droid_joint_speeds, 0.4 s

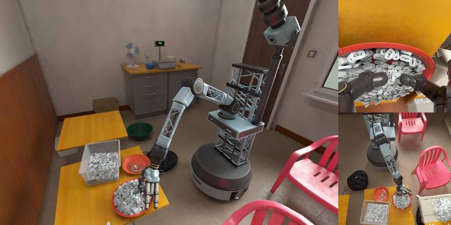R joints -6 58 14 85 -40 10 -46, 931 254 40, 48 19 -85, -12 98 15, 20, tips 0 -24 158, 30 109 169, 0 19 160, -30 109 169. Torso joints 281. Camera 1100 892 923, -41 -79 -45, -89 45 3

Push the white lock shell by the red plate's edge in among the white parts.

[0.04, -0.17, 0.02, 0.18, 0.01, 0.00, 0.00, 0.87, 0.000, 0.005, -0.001, 0.000, 0.024, -0.020, 0.000, 0.000, 0.000, 0.000, 0.024, -0.020, -0.001]
